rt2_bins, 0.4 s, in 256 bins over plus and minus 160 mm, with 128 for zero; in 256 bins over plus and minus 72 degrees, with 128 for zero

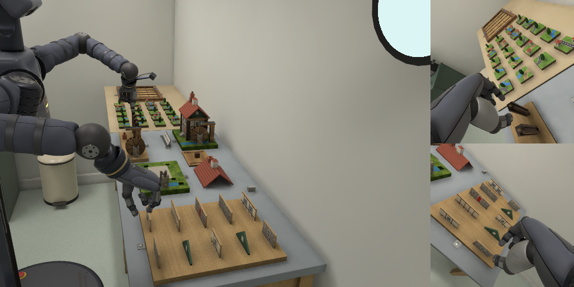R 329 -564 1024, 0 0 -100, 100 8 0, 9, tips 15 30 124, 15 64 125, 6 44 75, -10 40 66, -21 39 60. L 473 322 993, 0 0 -100, -9 -100 0, 16, tips 15 -25 124, 15 -68 125, 6 -44 75, -10 -40 66, -22 -39 60. Base. Camera 184 -1264 1499, 39 84 -39, 92 -39 6

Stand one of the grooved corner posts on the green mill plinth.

0 135 131 128 129 128 127 230 128 128 128 128 128 128 128 128 128 128 128 128 128 128 128 130 128 121 128 128 128 223 128 124 128 128 132 128 128 128 128 128 128 128 128 128 128 128 128 128
